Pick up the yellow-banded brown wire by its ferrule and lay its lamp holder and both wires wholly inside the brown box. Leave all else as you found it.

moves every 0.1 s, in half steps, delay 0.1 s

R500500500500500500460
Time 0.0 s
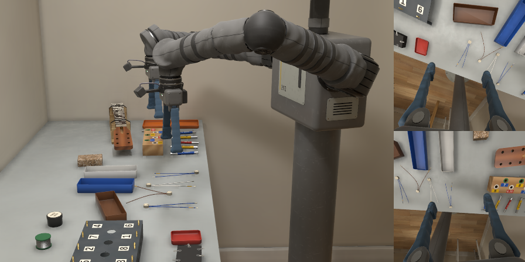C516 R465620712500600500475500597124e500568786 L482621623500600500474500597124e540535566

R498506494501504502460 L506500493
R494514485502510506460 L514500481
R487530471505522511460 L524500464
R482542458507530517460 L534500446
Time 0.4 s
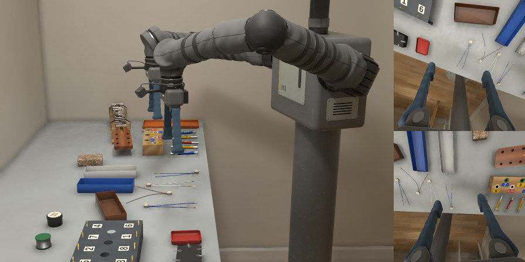C516 R464622710497600501480498598079e499568785 L484621620500600500474500597124e542534564

R478552449508538518460 L542500434
R475556446509540520460 L545500428
R475556446507542521474 L547500428
R475556446508540523500 L547500428
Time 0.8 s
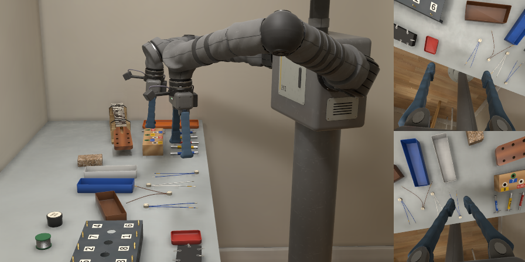C516 R460631701488599508503492600013e493570775 L492621609499600500474500597124e551534554

R475556446508540523500 L547500428
R476556445508540523500 L545500428
R476556445507540521500 L542500436
R477554447507540521500 L534500448
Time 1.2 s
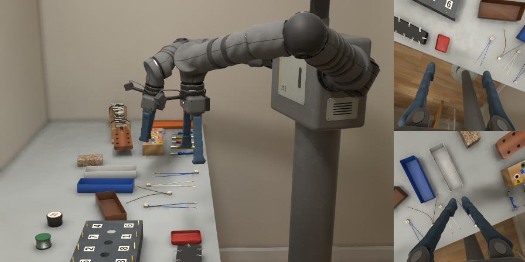C516 R455642690477596518531489594013e487572762 L500621596499600500474499597124e562535545

R475556447507540521500 L523500466
R476558449509538520500e480526408 L512500482
R480564454507532517500
R485570461506522513500
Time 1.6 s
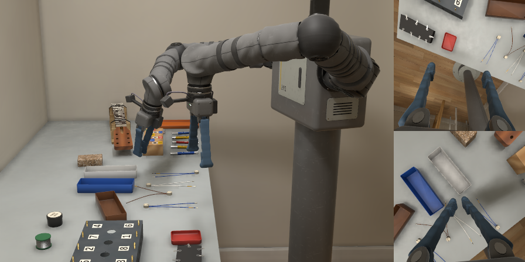C516 R452650683473592528550489586013e484576746 L502621592500600500474500597124e566535542

R488566472502514510500
R492560482
R495540489
hold
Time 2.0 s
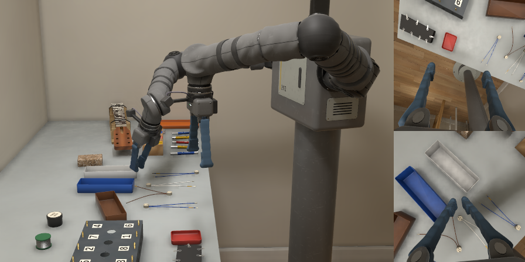C516 R450661679471591531556490582013e483582739 L502621592500600500474500597124e566535542

R499508498
R500502500
hold
hold
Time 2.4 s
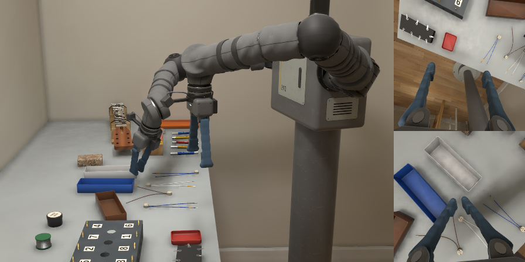C516 R450662678471591530556491582013e484583739 L502621592500600500474500597124e566535542

R500512500
R500532500
R498538494
R491526484
R485510476
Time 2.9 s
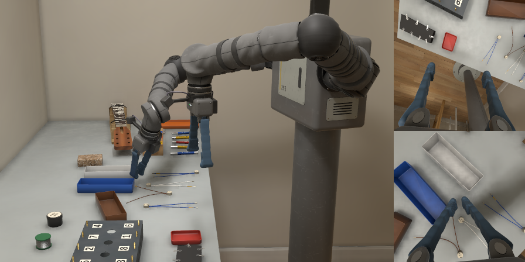C516 R450666678471591530556491582013e484586737 L502621592500600500474500597124e566535542

R482502473
R482500473
R484500472
R488500477
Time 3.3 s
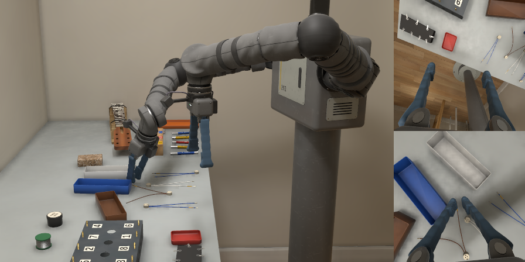C516 R447667674471591530556490582013e484587732 L502621592500600500474500597124e566535542

R492500486
hold
hold
hold
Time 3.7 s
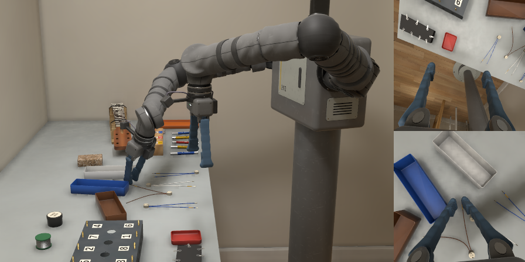C516 R446667671471591530556491582013e484587730 L502621592500600500474500597124e566535542

R510498519500508500500
R519500533500514500500
R519506533500514500500
R512516517
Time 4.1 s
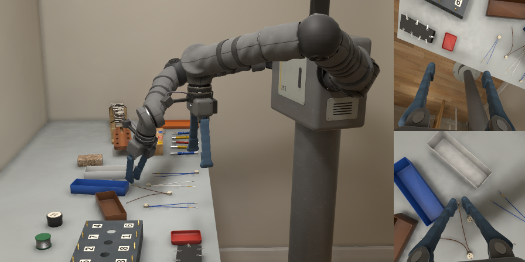C516 R448667675472591532561491579013e484586733 L502621592500600500474500597124e566535542

R504520505
R503518501
R500516500
R500514500
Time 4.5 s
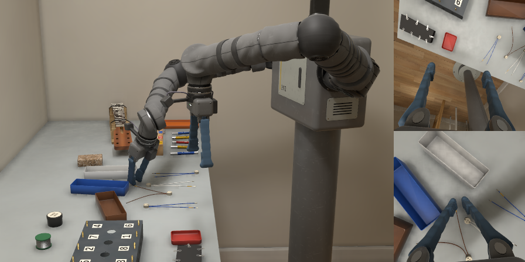C516 R449670676473591532561491578013e484588733 L502621592500600500474500597124e566535542

R500512500
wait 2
R501500502
R501492502
R502492499
